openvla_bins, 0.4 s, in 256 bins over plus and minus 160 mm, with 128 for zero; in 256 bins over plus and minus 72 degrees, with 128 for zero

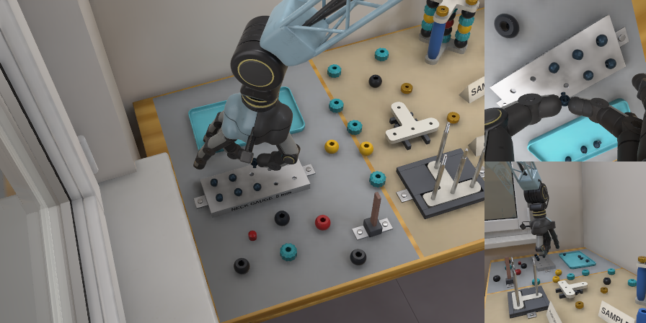R 22 -2 1127, -3 56 83, -96 -24 12, 7, tips 0 -17 158, 30 95 176, 0 14 161, -30 96 176. Base. Camera 1715, -8 -62 -78

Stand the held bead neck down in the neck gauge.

125 136 139 133 137 136 0 128 128 128 128 128 128 128 128 128 128 128 128 128 128 128
